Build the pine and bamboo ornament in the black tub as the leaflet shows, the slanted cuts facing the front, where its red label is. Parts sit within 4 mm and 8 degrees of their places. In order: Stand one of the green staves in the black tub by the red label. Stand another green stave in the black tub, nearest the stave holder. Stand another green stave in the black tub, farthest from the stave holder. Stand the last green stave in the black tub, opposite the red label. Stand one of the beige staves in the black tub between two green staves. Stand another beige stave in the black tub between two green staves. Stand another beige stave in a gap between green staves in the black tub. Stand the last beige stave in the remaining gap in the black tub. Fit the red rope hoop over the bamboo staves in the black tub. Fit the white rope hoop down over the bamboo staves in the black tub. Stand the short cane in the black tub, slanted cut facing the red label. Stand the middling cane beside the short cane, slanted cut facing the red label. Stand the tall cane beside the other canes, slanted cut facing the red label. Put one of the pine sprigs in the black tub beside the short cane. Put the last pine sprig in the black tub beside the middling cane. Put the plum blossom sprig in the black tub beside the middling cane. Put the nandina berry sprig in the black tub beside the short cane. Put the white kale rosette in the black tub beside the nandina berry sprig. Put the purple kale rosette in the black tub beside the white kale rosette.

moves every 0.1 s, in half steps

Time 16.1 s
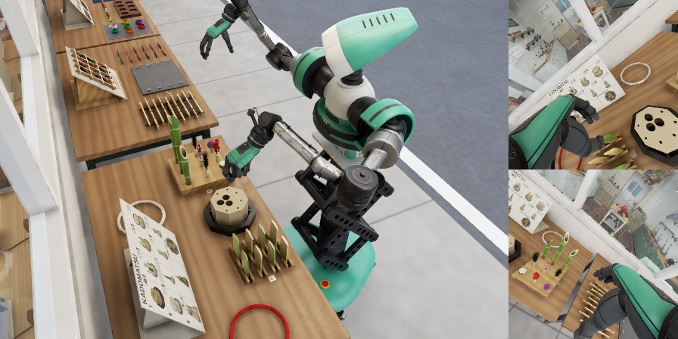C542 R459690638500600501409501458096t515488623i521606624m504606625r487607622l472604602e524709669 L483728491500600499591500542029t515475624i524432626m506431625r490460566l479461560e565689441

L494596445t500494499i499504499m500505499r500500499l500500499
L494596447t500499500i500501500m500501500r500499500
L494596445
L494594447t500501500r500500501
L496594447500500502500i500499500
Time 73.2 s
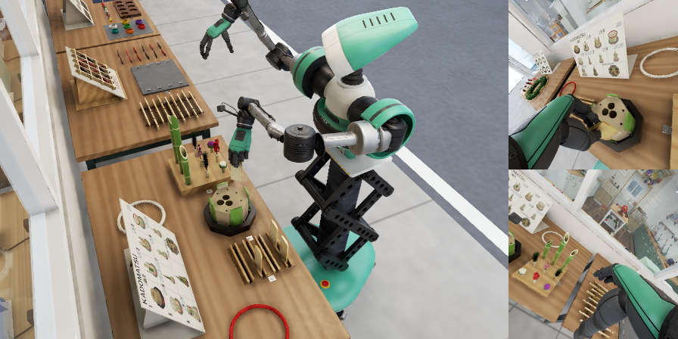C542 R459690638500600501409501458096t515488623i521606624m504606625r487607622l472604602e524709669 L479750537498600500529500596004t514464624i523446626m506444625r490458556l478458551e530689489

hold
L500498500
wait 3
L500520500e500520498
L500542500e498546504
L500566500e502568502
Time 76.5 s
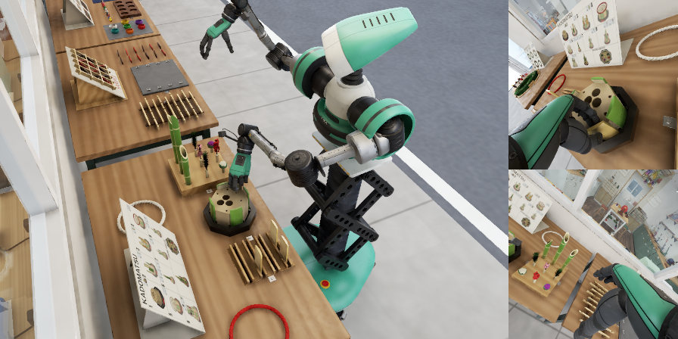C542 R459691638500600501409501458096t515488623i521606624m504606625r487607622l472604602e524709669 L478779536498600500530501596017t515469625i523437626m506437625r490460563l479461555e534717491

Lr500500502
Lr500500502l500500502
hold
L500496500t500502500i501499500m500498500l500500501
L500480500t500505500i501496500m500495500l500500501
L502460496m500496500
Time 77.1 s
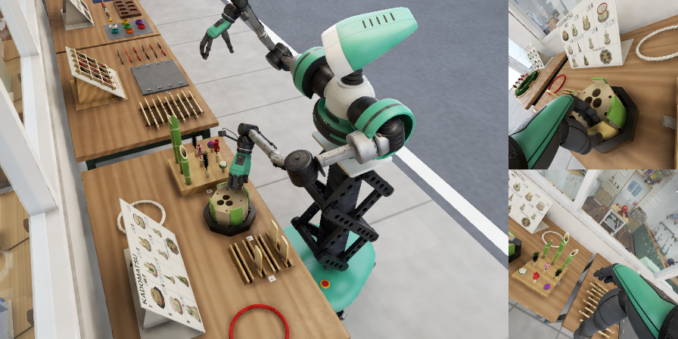C542 R459691638500600501409501458096t515488623i521606624m504606625r487607622l472604602e524709669 L478778536498600500530501596021t515471625i524435626m506435625r490460566l479461559e534716491

L507446477498506500500
L514446451498514500500e505458434
L521464422500524500500e519450402
L527484400500530498500e537456385
L533498389500532498500e556468382
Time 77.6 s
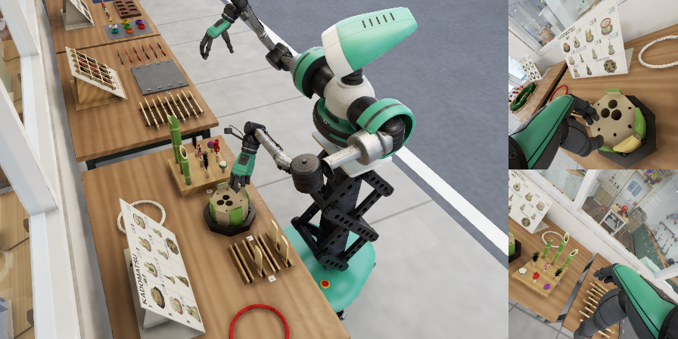C542 R459691638500600501409501458096t515488623i521606624m504606625r487607622l472604602e524709669 L482768521498600500544501590026t515474625i524433626m506433625r490460566l479461559e538707472

L531498389500532498500e569472387
L531498391500534498500e580472394
L530498393498534500500e594482402
L533498391498532500500
L533500391500532500500
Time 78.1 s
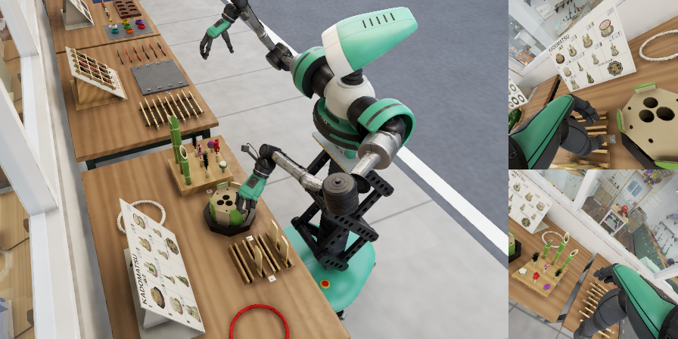C542 R459691638500600501409501458096t515488623i521606624m504606625r487607622l472604602e524709669 L490767493498600500568501573026t515474625i524433626m506433625r490460566l479461559e560701445

L531498391500532500500
L531498391500532500500
L531498391500532500500e617478459
L528500393500532500500e610480472
L524512410500528500500e588490484
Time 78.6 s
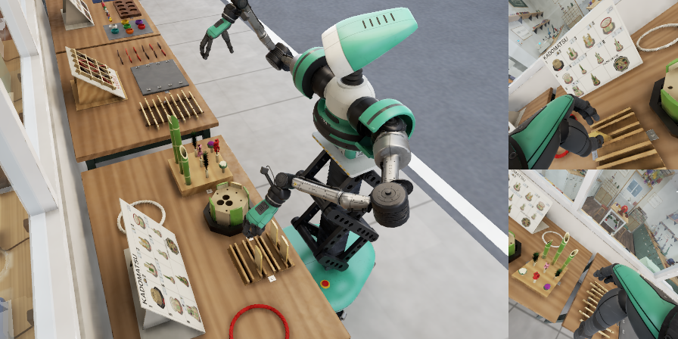C542 R459691637500600501409501458096t515488623i521606624m504606625r487607622l472604602e524709669 L498768465499600500586501551026t515474625i524433626m506433625r490460566l479461559e590697432

L518528434500520500500
L510536465500510500500
L504532486
L500520500
hold
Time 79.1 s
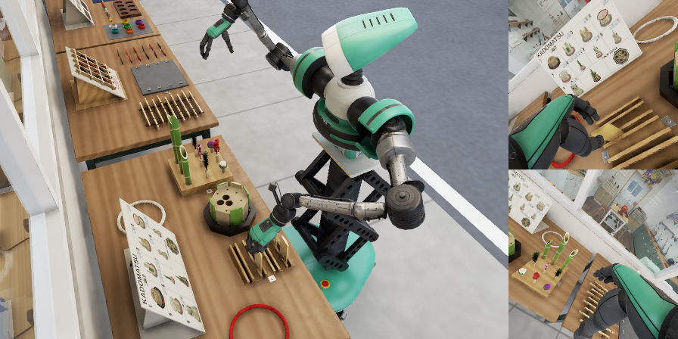C542 R459690637500600501409501458096t515488623i521606624m504606625r487607622l472604602e524709669 L501774456499600500591500542026t515474625i524433626m506433625r490460566l479461559e597698432

hold
hold
hold
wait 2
L500514500498500498500
L500528500
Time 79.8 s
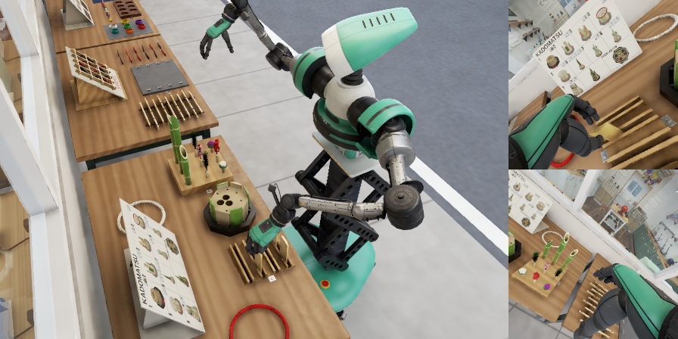C542 R459690638500600501409501458096t515488623i521606624m504606625r487607622l472604602e524709669 L501777456500600500591500542026t515474625i524433626m506433625r490460566l479461559e596698432

L500532500
L500524500
L500512500
hold
hold
Lt500495500i500505500m500503500
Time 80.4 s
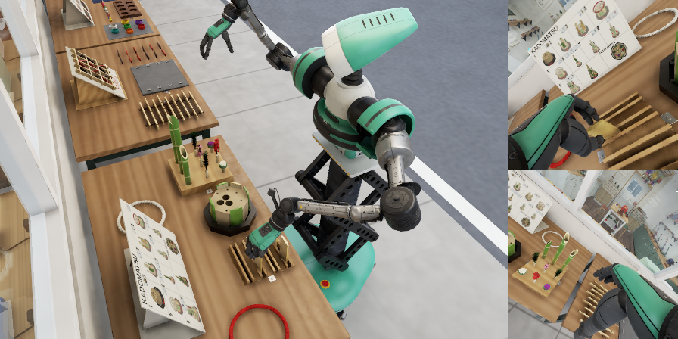C542 R459690638500600501409501458096t515488623i521606624m504606625r487607622l472604602e524709669 L501781456500600500591500542026t515474625i524433626m506433625r490460566l479461559e594700432

Lt500492500i500508500m500505500
Li500508500m500505500
Lt500494500i500508499m500505500
Lt500494500i500508499m500505500
Lt500494500i500507500m500505500
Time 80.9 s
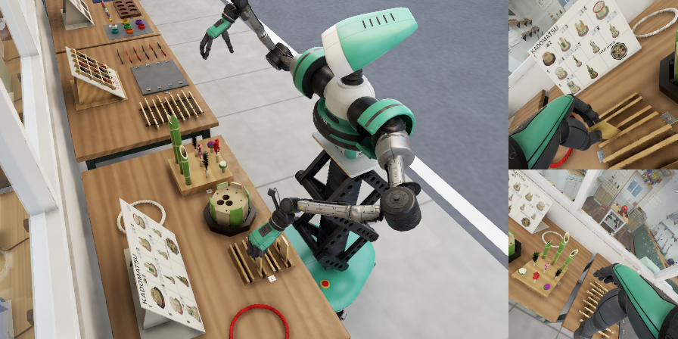C542 R459691638500600501409501458096t515488623i521606624m504606625r487607622l472604602e524709669 L501781456500600500591500542007t515465625i525444626m506441626r490460566l479461559e594700432

Lt500499500i499501500m500506500
Lt500499499m500506500
Lt501489496i498507497m500502498r500500499
Lt502481494i498510497m500503497r500500497l500499498
Lt502476492i498512496m500506496l501500497
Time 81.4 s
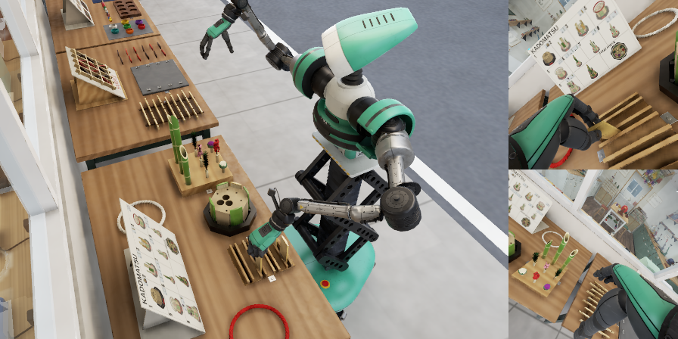C542 R459691638500600501409501458096t515488623i521606624m504606625r487607622l472604602e524709669 L501781456500600500591500542005t515464625i524445626m506443625r490460565l479461559e594700432

L500500500t502478493r500500497l501499497
Lt502480493m499508496r500500497l501499498
Lr500500497l500499498
Lr500500497l500500498
L500498500
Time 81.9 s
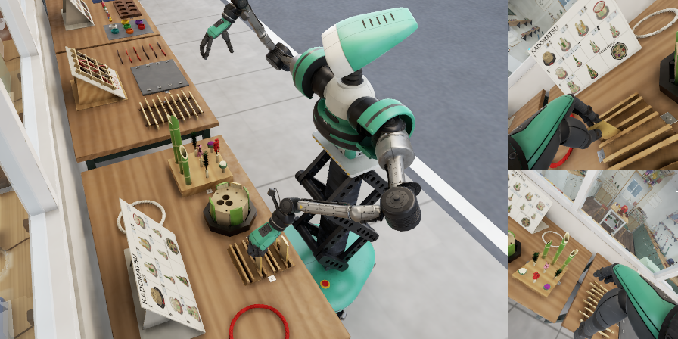C542 R459691638500600501409501458096t515488623i521606624m504606625r487607622l472604602e524709669 L501781456500600500591500542004t515463625i525445626m506443625r491460560l479460554e594700432

L500482500r500499497l500499498
L500462500
L500438500
L500420500r499499498l500499498e514472498
L502408500e516466498
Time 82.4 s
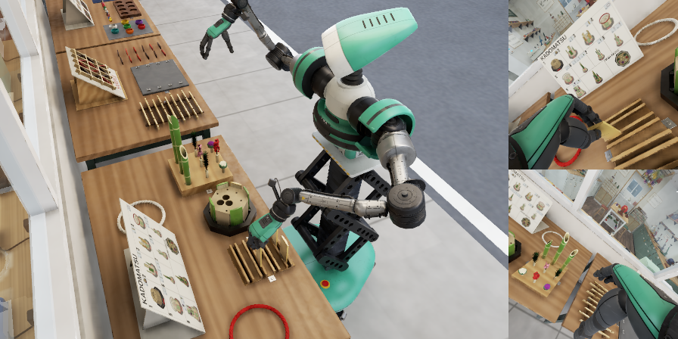C542 R459690638500600501409501458096t515488623i521606624m504606625r487607622l472604602e524709669 L501767456500600500591500543004t514463625i525446626m506442626r490458557l478458551e597697432

L500404500
L500414500m500509496r500498499
L500428500
L500450500
L500468500
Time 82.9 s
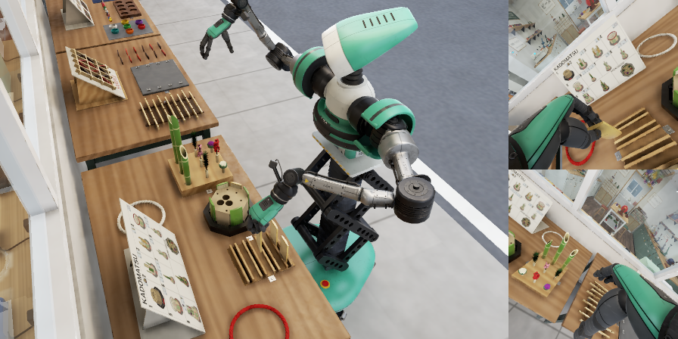C542 R459691638500600501409501458096t515488623i521606624m504606625r487607622l472604602e524709669 L501749456500600500591500542004t514463625i525446626m507442626r490457555l478458551e601691431

L500486500
hold
Lt504480492m498510495
hold
L500498502
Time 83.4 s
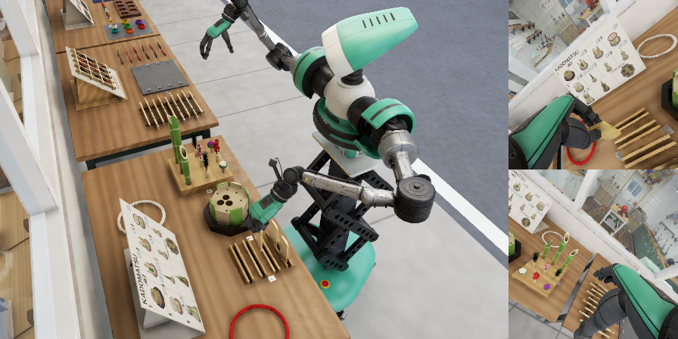C542 R459691638500600501409501458096t515488623i521606624m504606625r487607622l472604602e524709669 L501748456500600500591500543004t515463625i525446626m506443625r490457555l478458551e601690431

L498500518500506500500
L494500538500512500500
L489502563500522500500
L485504583500528500500e462494502
L483506597500532502500e449494506
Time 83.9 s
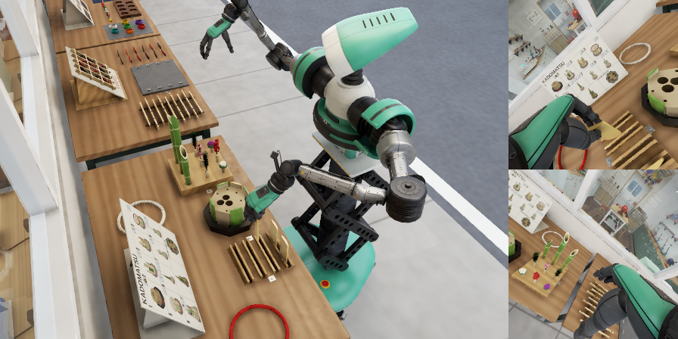C542 R459691637500600501409501458096t515488623i521606624m504606625r487607622l472604602e524709669 L498749470500600499596500527004t515463625i525446626m505443625r490457555l478458551e595690432

L483504601500532502500e445496508
L482504603502534500500e440498511
L482504605502534500500
L482502603502534502500
L483504601500534502500
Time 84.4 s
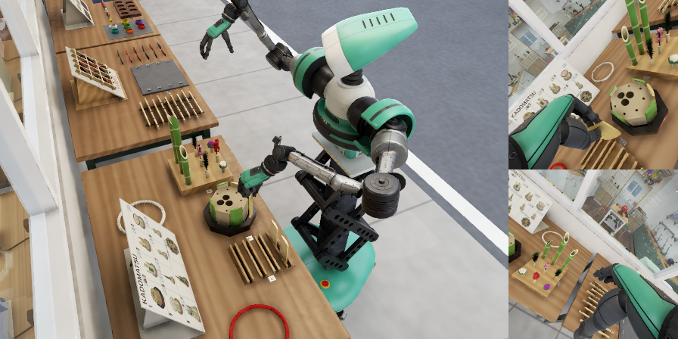C542 R459690638500600501409501458096t515488623i521606624m504606625r487607622l472604602e524709669 L493750497499600500600501497004t515463625i525446626m505443625r490457555l478458551e579690435

L484504591500530502500
L487502577502526500500e449496522
L492500551502518500500
L494500532502510502500
L498502514500504502500
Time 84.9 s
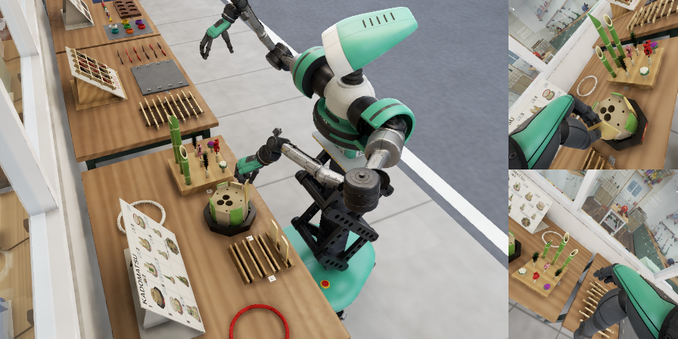C542 R459691638500600501409501458096t515488623i521606624m504606625r487607622l472604602e524709669 L490751512499600500598501480004t515463625i525446626m505443625r490457555l478458551e568690440

hold
hold
hold
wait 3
L500518500502504498500
L498542500504506498500
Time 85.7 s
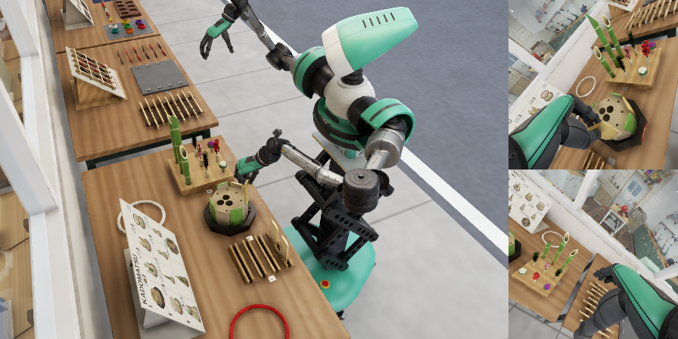C542 R459690638500600501409501458096t515488623i521606624m504606625r487607622l472604602e524709669 L490753512499600501598501478004t515463625i525446626m505443625r490457555l478458551e567691440

L498566498
L500578498
L500576500e491534507
L498566504e489528509
L494548503
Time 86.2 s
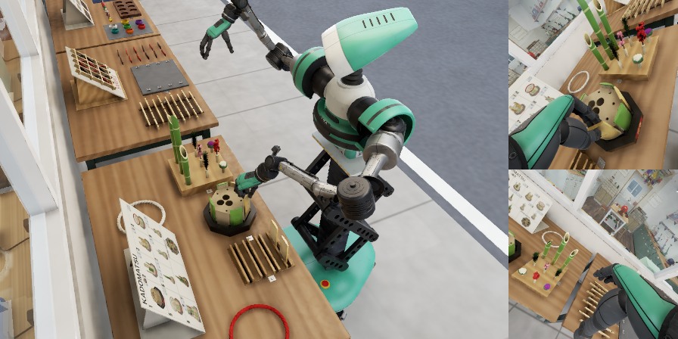C542 R459691637500600501409501458096t515488623i521606624m504606625r487607622l472604602e524709669 L490771512499600502597501477004t515463625i525446626m505443625r490457555l478458551e566699441

L494534503
L496528502
L500528500t504480493i496512496m500509496
L502526500
L500522500
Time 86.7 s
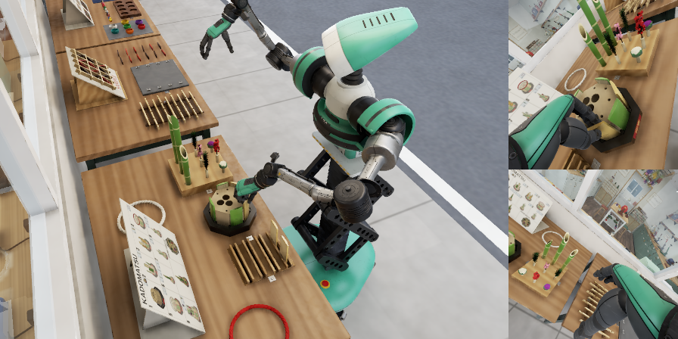C542 R459691638500600501409501458096t515488623i521606624m504606625r487607622l472604602e524709669 L489778513499600502597501477004t515463625i524446627m506443625r490457555l478458551e565704442

L500514500
hold
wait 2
Lt502489497i499506498m500504498
Lt500501500i500501500m500501500
Li500499500m500499500
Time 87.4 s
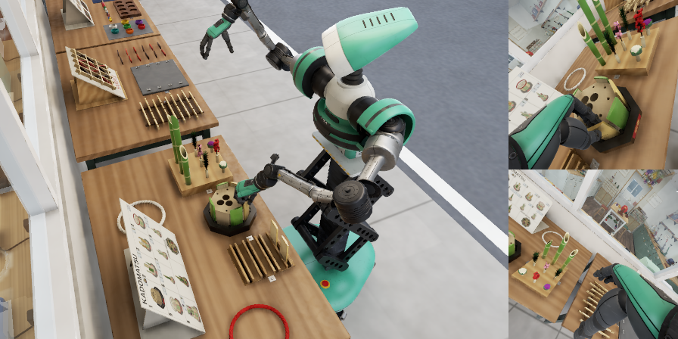C542 R459691638500600501409501458096t515488623i521606624m504606625r487607622l472604602e524709669 L489779512499600502597501477005t514464625i524445627m506443626r490457555l478458551e565705443

Lt500501500i499498500m500498500
Lt500501500i500495501m500497500
Lt501502499i500495500m500497500
Lt501506499i501487499m500494500r500502504l500501503
Lt501504499i500489499m500496499
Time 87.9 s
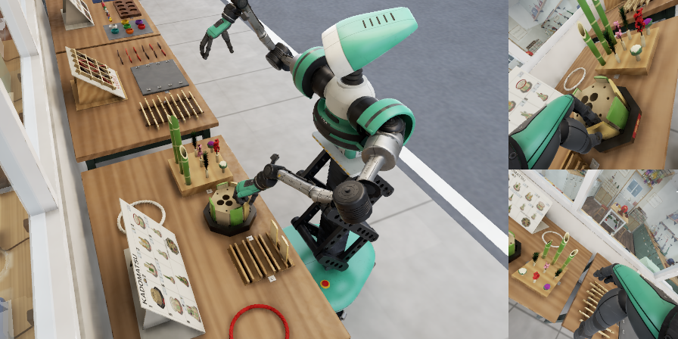C542 R459691638500600501409501458096t515488623i521606624m504606625r487607622l472604602e524709669 L489779512499600502597501477017t515470625i524439627m506437625r490458558l478459552e565705443

Lt500502500i501491499m500499500r500502507l501502506
Lt500499500i500500499r500500504l500501504
Li500503499r500500504l500500503
Ll500500502
Lr500500502
hold
Lr500501501l501500501
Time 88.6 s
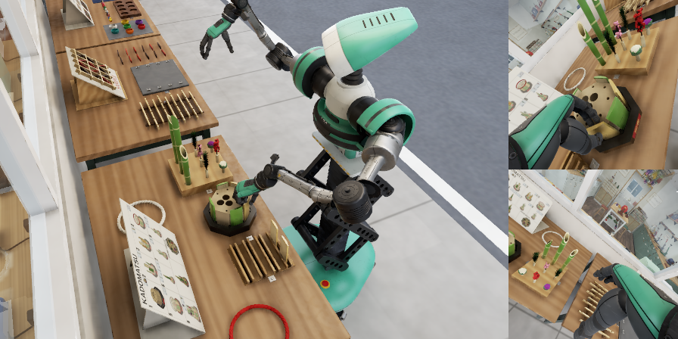C542 R459691638500600501409501458096t515488623i521606624m504606625r487607622l472604602e524709669 L489779512499600502597501477018t515470624i524437625m506437625r490459565l478460558e565705443

L500490500t500504500i500496500m500496500r500501501
L500470500
L504452496500510500500l500501501
L511442489500526500500e518452484
L518452482500546500500e526446481
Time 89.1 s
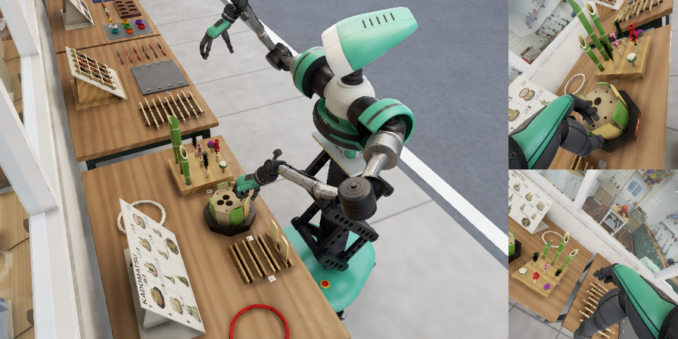C542 R459691638500600501409501458096t515488623i521606624m504606625r487607622l472604602e524709669 L490770511499600502594501466025t515473624i524433625m506433626r490460566l479461560e567699441

L523474474498564500500e528444481
L525492471500570500500e524452487
L522498470500568500500
L519498472500566502500
L523498472500570500500
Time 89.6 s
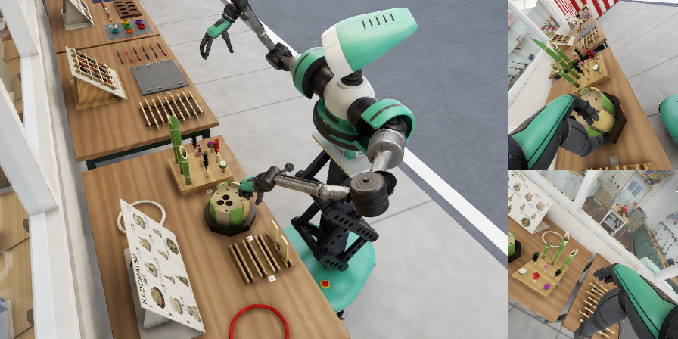C542 R459691638500600501409501458096t515488623i521606624m504606625r487607622l472604602e524709669 L496768504500600501558501419026t515473624i524433625m506433626r490460566l479461560e573691437

L527498471500574500500
L530498469502578500500
L529500471500578500500
L527500471500578500500
L527502471500578500500e470506515
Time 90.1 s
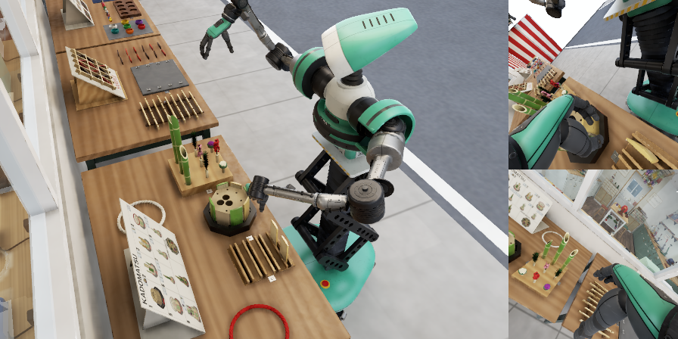C542 R459690637500600501409501458096t515488623i521606624m504606625r487607622l472604602e524709669 L504767497499600502494501400026t515473624i524433625m506433626r490460566l479461560e572699438

L530502469498578500500
L530500469498576500500
L530500469498576500500
L528500469498578500500e470496517
L528502469498578500500e470492517
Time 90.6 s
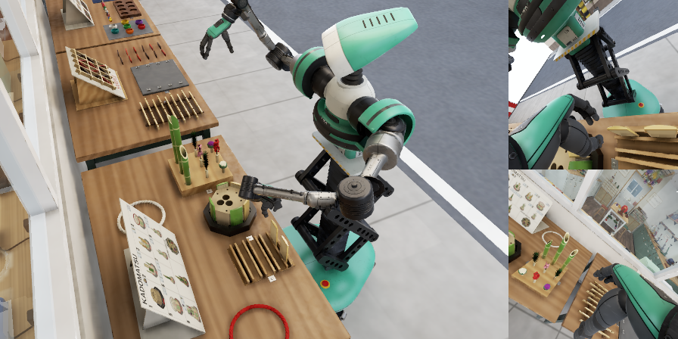C542 R459690637500600501409501458096t515488623i521606624m504606625r487607622l472604602e524709669 L511767489499600502433501426026t515473624i524433625m506433626r490460566l479461560e566699441

L527506473498574500500e476494513
L523522476496560500500e481504512
L516534482496544500500e485510510
L509536489498522500500e489512509
L504528496
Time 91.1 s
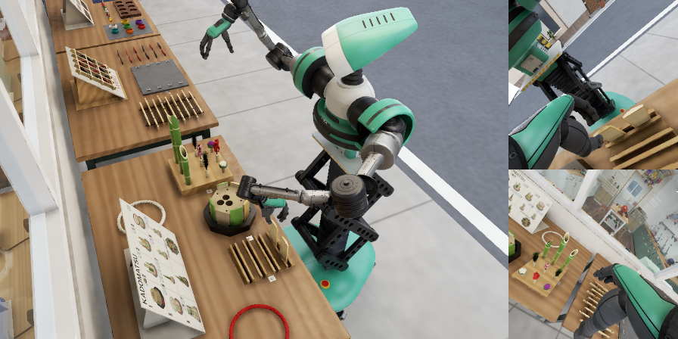C542 R459690638500600501409501458096t515488623i521606624m504606625r487607622l472604602e524709669 L515773484500600502409500458026t515473624i524433625m506433626r490460566l479461560e562700444

L500516500
L500506500
hold
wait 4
L500512500498502500500
L500526502496502500500
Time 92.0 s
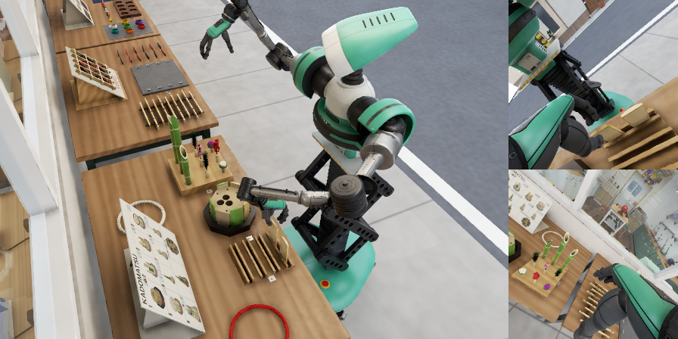C542 R459690638500600501409501458096t515488623i521606624m504606625r487607622l472604602e524709669 L515776484500600501409500458026t515473624i524433625m506433626r490460566l479461560e561701444

L500530502496500500500
L500524502
L500514500
hold
hold
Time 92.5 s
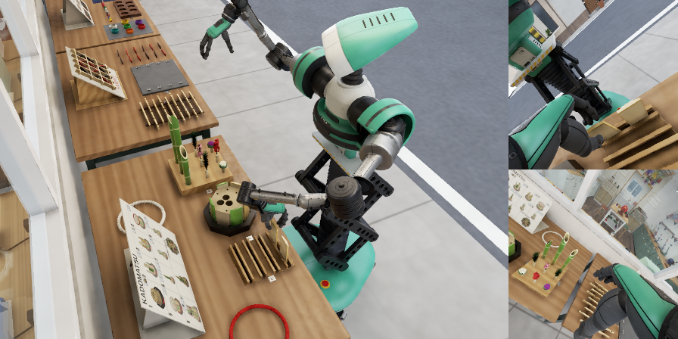C542 R459690638500600501409501458096t515488623i521606624m504606625r487607622l472604602e524709669 L515781485500600499409499458026t515473624i524433625m506433626r490460566l479461560e560703446

hold
Lt500494500i500505500m500505500
hold
Lt500494500i500505500m500506500
Lt500495500i500505500m500506500
Lt500495500i500505500m500506500
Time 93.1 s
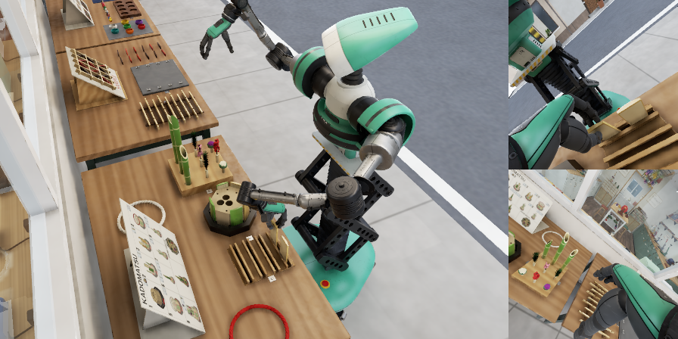C542 R459691638500600501409501458096t515488623i521606624m504606625r487607622l472604602e524709669 L515781485500600499409499458014t515467625i524438626m506439626r490460566l479461560e560703445

Lt500495500i500506500m500506500
Lt500495500i500506500m500506500
Lt500500499i500506499m500500499
Lt501492497i499503498m500503497l500500499
Lt502485495i498504498m500506497r500500497l501500498
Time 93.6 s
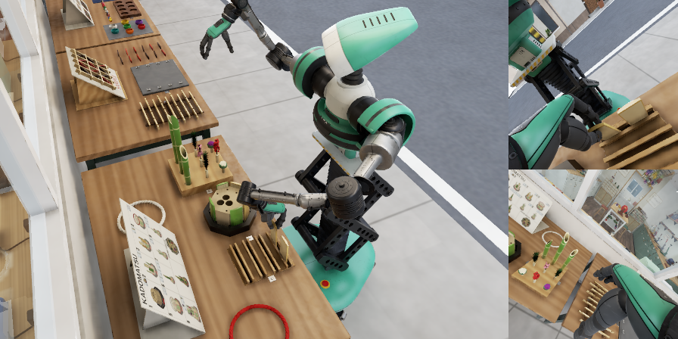C542 R459691638500600501409501458096t515488623i521606624m504606625r487607622l472604602e524709669 L515781485500600499409499458006t515465625i524445625m506444625r490460566l479461560e560703445

Lt502479493i498506497m500509496l501500497
Lt502482493i498508497m499509496r500500497
Lr500500497l501500497
Lt502483494r500500497
Lr500500497l500500498
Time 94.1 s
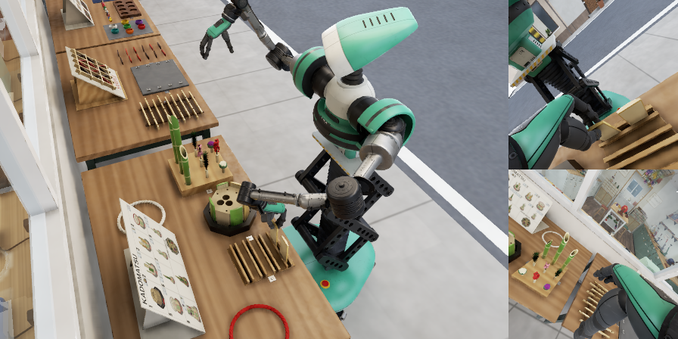C542 R459691638500600501409501458096t515488623i521606624m504606625r487607622l472604602e524709669 L515781485500600499409500458004t515463624i523444625m506444626r490460561l480461555e560703445

Lr500500497l500500498
hold
L502490500r500499498l500499498
L502472500
L500450500
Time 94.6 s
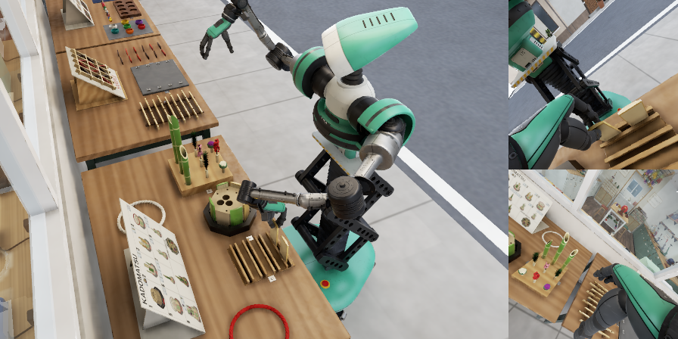C542 R459691638500600501409501458096t515488623i521606624m504606625r487607622l472604602e524709669 L515779485500600499409500458004t515463624i523444625m506444626r491460558l479460552e561702445

L500430500r499499499l500499499e505466491
L500416500e509458489
L500406500e509458491
L500408500t501483494r500498499l500499499e509462493
L502418500
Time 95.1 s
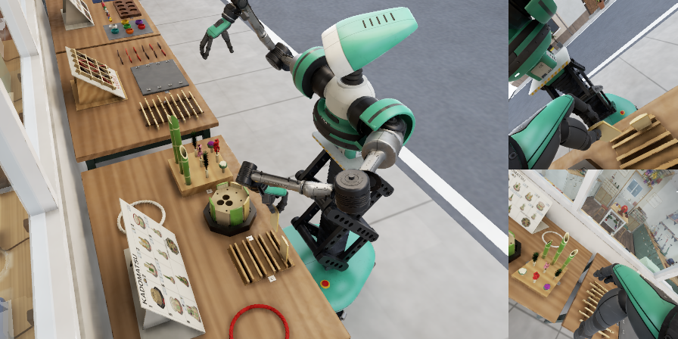C542 R459690638500600501409501458096t515488623i521606624m504606625r487607622l472604602e524709669 L515760485499600499409499458004t515463624i523444625m506444625r490459557l478459551e563693442

L502438500
L500458500
L500480500
L500492500
hold
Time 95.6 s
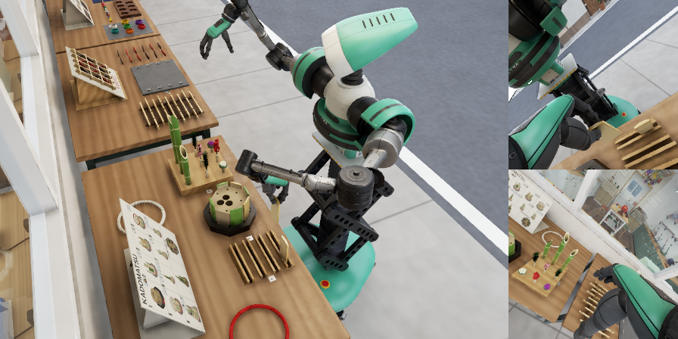C542 R459691638500600501409501458096t515488623i521606624m504606625r487607622l472604602e524709669 L515748485500600499409499458004t515463624i523444625m506444626r490457556l478459551e564690442

hold
L487498509500488500500
L474498519500472500500
L456496533500452498500e485500510
L443494542500436498500e483498512
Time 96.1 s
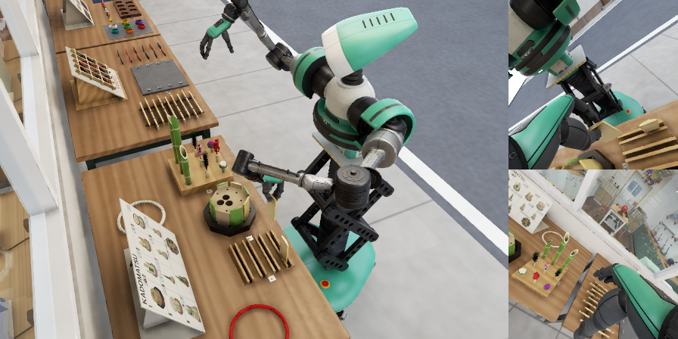C542 R459691637500600501409501458096t515488623i521606624m504606625r487607622l472604602e524709669 L510748488500600499419500442004t515463624i523444625m506444626r490457556l478459551e562690443

L434494549500428500500e483502512
L432494553500424500500e483502512
L432494553502422500500e491500507
L430492552502420500500e491496507
L430492552502420502500e493494505
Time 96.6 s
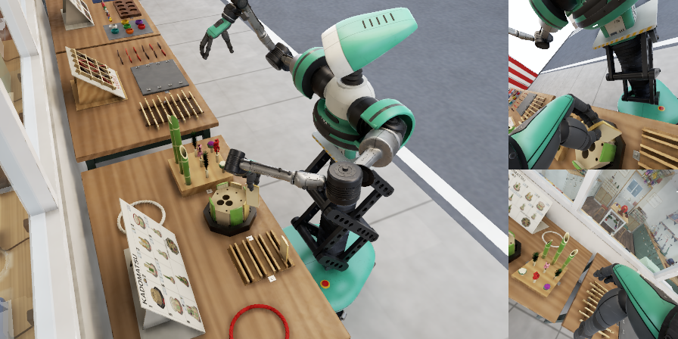C542 R459690638500600501409501458096t515488623i521606624m504606625r487607622l472604602e524709669 L493746501502600500472500404004t515463624i523444625m506444626r490457556l478459551e557690447

L430494552502422502500e489488509
L430494552502422502500e491482509
L430496552502422502500e484478514
L430500550502420502500e480472520
L428506546502420502500e475460529
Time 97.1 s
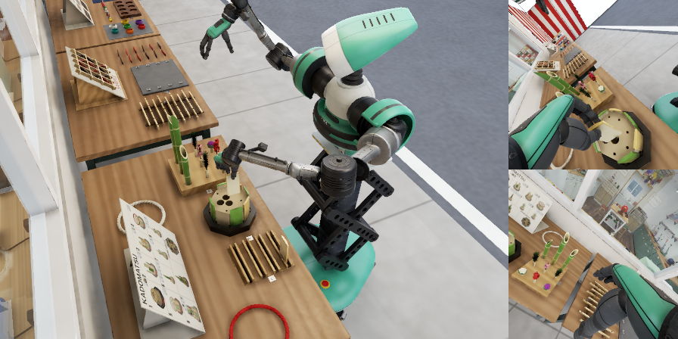C542 R459691638500600501409501458096t515488623i521606624m504606625r487607622l472604602e524709669 L475746515502600501540500408004t515463624i523444625m506444626r490457556l478459551e553685451

L427510542500422502500
L427516540500424502500
L434520535500430502500
L443516528502440504500
L460510518500458504500e474470551
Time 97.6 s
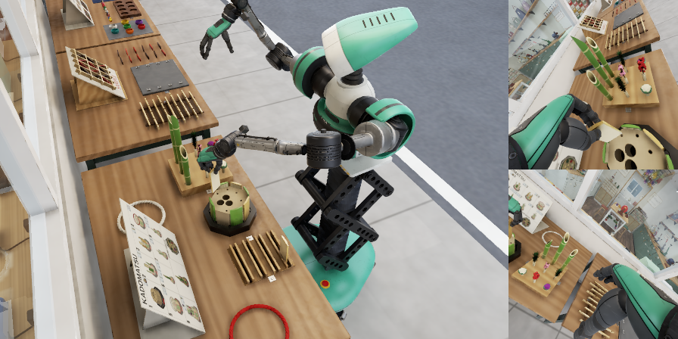C542 R459691638500600501409501458096t515488623i521606624m504606625r487607622l472604602e524709669 L459749523501600502584500446004t515463624i523444625m506444626r490457556l478459551e543673465

L475506511500474504500e487488529
L487502505500486502500
hold
hold
hold
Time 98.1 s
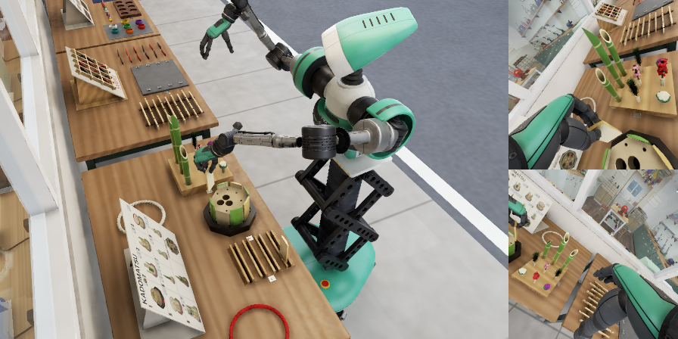C542 R459690637500600501409501458096t515488623i521606624m504606625r487607622l472604602e524709669 L454750526499600503592502461004t515463624i523444625m506444626r490457556l478459551e541672469

hold
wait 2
L502520498498496502500e496512500
L502542500496494502500e490528499
L502568500e488552497
L498576500500498500500e491566493
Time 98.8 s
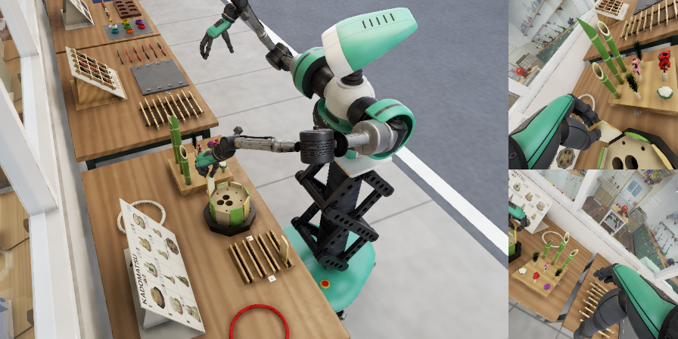C542 R459690638500600501409501458096t515488623i521606624m504606625r487607622l472604602e524709669 L454758526499600500593501464004t515463624i523444625m506444626r490457556l478459551e540677469

L502580498e493580489
L502566498e499576488
L504548496
L506534499500500502500
L504528498
